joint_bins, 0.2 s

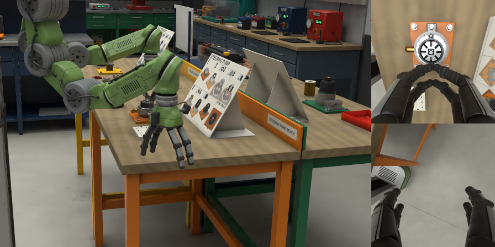R joints 46 1 41 76 105 165 118, 384 -507 106, 1 0 -100, 52 -86 1, 126, tips 18 -74 147, 18 74 147, -18 74 147, -18 -74 147. L joints 1 -13 71 52 126 142 -57, 507 204 105, 0 -1 -100, 100 -1 0, 0, tips 18 7 147, 18 -7 147, -18 -6 146, -18 6 146. Torso joints 803. Base. Camera 35 -1794 589, 29 92 -28, 96 -29 2

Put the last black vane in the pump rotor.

128 129 126 129 129 127 129 255 128 128 128 128 128 128 128 128 128 128 128 128 131 127 130 125 133 123 129 1 128 128 128 128 128 128 128 128 128 128 128 128 129 128 128 128
